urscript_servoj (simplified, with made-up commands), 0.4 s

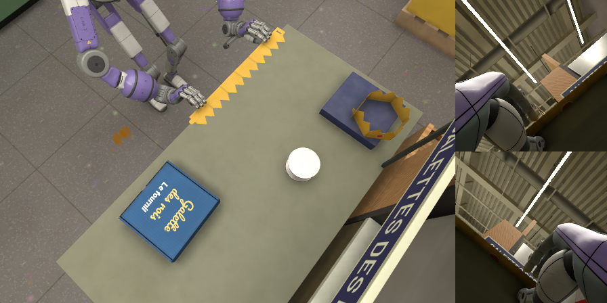R joints 63 34 -85 66 -98 -85 142, 583 -188 0, 100 1 0, 0 15 99, 24, tips 15 28 124, 21 66 125, 4 67 126, -13 67 122. L joints 65 33 -89 66 -95 -87 141, 585 183 0, 100 0 -1, -1 14 -99, 23, tips 15 -28 124, 21 -66 126, 4 -66 125, -12 -67 121. Torso joints 391. Base. Camera 1002 -527 1018, -21 24 -95, 76 65 0
right: servoj([1.0935, 0.5982, -1.4777, 1.1493, -1.7191, -1.4841, 2.4860])
right: rq_move(192)
right: set_thumb([0.015, 0.028, 0.124])
right: set_index([0.021, 0.066, 0.125])
right: set_middle([0.004, 0.067, 0.126])
right: set_ring([-0.013, 0.067, 0.122])
left: servoj([1.1360, 0.5843, -1.5555, 1.1472, -1.6510, -1.5222, 2.4650])
left: rq_move(193)
left: set_thumb([0.015, -0.028, 0.124])
left: set_index([0.021, -0.066, 0.126])
left: set_middle([0.004, -0.066, 0.125])
left: set_ring([-0.012, -0.067, 0.121])
set_torso([0.391])
set_base([0.000, 0.000, 0.0000])

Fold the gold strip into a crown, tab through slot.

right: servoj([1.0931, 0.5993, -1.4777, 1.1513, -1.7182, -1.4828, 2.4840])
right: rq_move(219)
right: set_thumb([0.015, 0.033, 0.124])
right: set_index([0.021, 0.061, 0.125])
right: set_middle([0.004, 0.060, 0.126])
right: set_ring([-0.013, 0.060, 0.122])
left: servoj([1.1358, 0.5838, -1.5556, 1.1452, -1.6530, -1.5238, 2.4633])
left: rq_move(218)
left: set_thumb([0.014, -0.033, 0.124])
left: set_index([0.021, -0.060, 0.126])
left: set_middle([0.004, -0.061, 0.125])
left: set_ring([-0.012, -0.062, 0.121])
